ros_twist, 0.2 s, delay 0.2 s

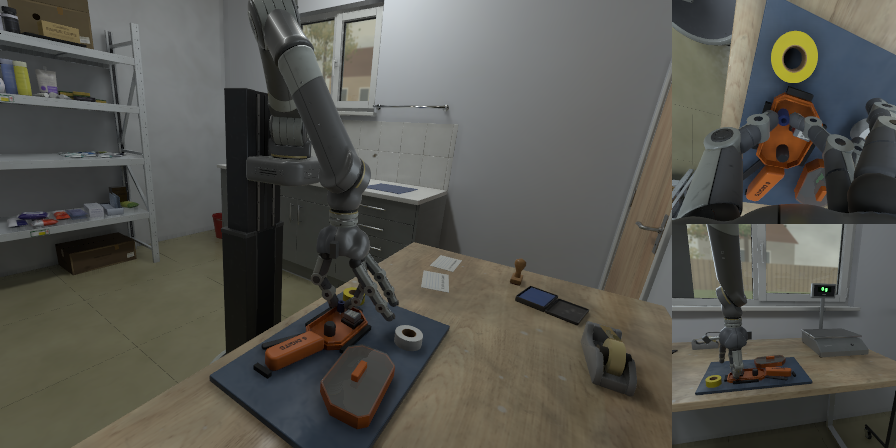R 461 -345 52, 5 1 -100, 99 15 5, 12, tips 0 -19 176, 30 110 168, 0 16 178, -30 111 168. Base. Camera 727 -925 406, -43 86 -27, 88 47 7

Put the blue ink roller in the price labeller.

twist: {linear: {x: 0.000, y: 0.000, z: 0.000}, angular: {x: 0.00, y: 0.00, z: 0.00}}
gripper: {position: 0.019}
thumb: {thumb_x: 0.000, thumb_y: -0.019, thumb_z: 0.000}
index: {index_x: 0.000, index_y: 0.000, index_z: 0.000}
middle: {middle_x: 0.000, middle_y: 0.021, middle_z: 0.002}
ring: {ring_x: 0.000, ring_y: -0.007, ring_z: 0.002}
cmd_vel: {linear: {x: 0.000, y: 0.000}, angular: {z: 0.00}}
